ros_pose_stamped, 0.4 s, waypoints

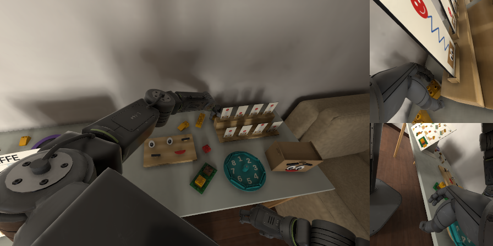R 264 -122 846, -1 0 -100, 7 100 0, 47, tips 13 9 104, 20 68 105, 5 69 105, -9 34 55, -18 32 50. L 697 187 778, 0 0 -100, -98 18 0, 54, tips 13 -6 105, 20 -72 105, 5 -72 105, -8 -34 55, -18 -33 50. Base. Head 31 50. Camera 120 39 1406, 55 33 -77, 52 -86 0
right_pose: {position: {x: 0.2639, y: -0.1217, z: 0.8464}, orientation: {x: -0.037, y: -0.999, z: -0.002, w: 0.003}}
right_gripper: {position: 0.0466}
right_thumb: {thumb_x: 0.0126, thumb_y: 0.0094, thumb_z: 0.1042}
right_index: {index_x: 0.0199, index_y: 0.0683, index_z: 0.1054}
right_middle: {middle_x: 0.0055, middle_y: 0.0689, middle_z: 0.1050}
right_ring: {ring_x: -0.0085, ring_y: 0.0342, ring_z: 0.0553}
right_little: {little_x: -0.0182, little_y: 0.0323, little_z: 0.0496}
left_pose: {position: {x: 0.6972, y: 0.1871, z: 0.7785}, orientation: {x: -0.642, y: 0.767, z: 0.000, w: 0.001}}
left_gripper: {position: 0.0540}
left_thumb: {thumb_x: 0.0129, thumb_y: -0.0057, thumb_z: 0.1046}
left_index: {index_x: 0.0201, index_y: -0.0722, index_z: 0.1053}
left_middle: {middle_x: 0.0052, middle_y: -0.0725, middle_z: 0.1052}
left_ring: {ring_x: -0.0083, ring_y: -0.0342, ring_z: 0.0549}
left_little: {little_x: -0.0180, little_y: -0.0328, little_z: 0.0500}
base: {forward: 0.0000, left: 0.0000, turn_left: 0.000}
head: {pan: 0.541, tilt: 0.878}

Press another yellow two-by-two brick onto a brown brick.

right_pose: {position: {x: 0.2640, y: -0.1218, z: 0.8463}, orientation: {x: -0.037, y: -0.999, z: -0.002, w: 0.003}}
right_thumb: {thumb_x: 0.0130, thumb_y: 0.0086, thumb_z: 0.1043}
right_index: {index_x: 0.0198, index_y: 0.0680, index_z: 0.1055}
right_middle: {middle_x: 0.0054, middle_y: 0.0690, middle_z: 0.1050}
right_ring: {ring_x: -0.0085, ring_y: 0.0342, ring_z: 0.0554}
right_little: {little_x: -0.0179, little_y: 0.0323, little_z: 0.0496}
left_pose: {position: {x: 0.6972, y: 0.1872, z: 0.7786}, orientation: {x: -0.642, y: 0.767, z: 0.000, w: 0.001}}
left_gripper: {position: 0.0425}
left_thumb: {thumb_x: 0.0129, thumb_y: -0.0117, thumb_z: 0.1046}
left_index: {index_x: 0.0201, index_y: -0.0650, index_z: 0.1053}
left_middle: {middle_x: 0.0052, middle_y: -0.0654, middle_z: 0.1052}
left_ring: {ring_x: -0.0083, ring_y: -0.0340, ring_z: 0.0542}
left_little: {little_x: -0.0178, little_y: -0.0328, little_z: 0.0500}
base: {forward: -0.0001, left: 0.0001, turn_left: 0.000}
